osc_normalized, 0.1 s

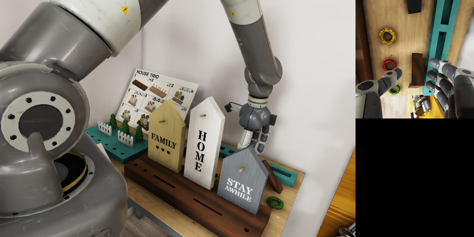R 682 48 118, 13 4 -99, 96 26 14, 57, tips 0 -41 176, 30 39 178, 0 40 178, -30 39 178. Base. Camera 41 -315 492, 60 71 -38, 78 -62 8

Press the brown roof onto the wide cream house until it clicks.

[0.000, 0.000, 0.000, 0.000, 0.000, 0.000, 0.24, 0.000, 0.000, 0.000, 0.000, 0.000, 0.000, 0.000, 0.000, 0.000, 0.000, 0.000, 0.000, 0.000, 0.000, 0.000]
